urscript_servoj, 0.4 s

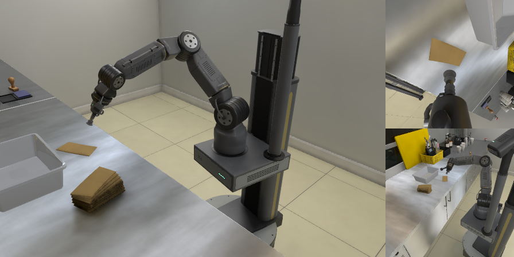R joints -112 -39 -105 96 -57 50 -56, 609 -154 103, 49 -14 -86, 85 -16 51, 40. Torso joints 290. Base. Camera 854 954 630, -47 -75 -45, -85 53 0
servoj([-1.9485, -0.6750, -1.8325, 1.6790, -1.0007, 0.8756, -0.9833])
rq_move(0)
set_torso([0.290])
set_base([0.000, 0.000, 0.0000])

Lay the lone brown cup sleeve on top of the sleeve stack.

servoj([-1.9657, -0.6889, -1.8639, 1.6647, -1.0214, 0.8546, -0.9472])
set_base([0.000, 0.000, -0.0001])
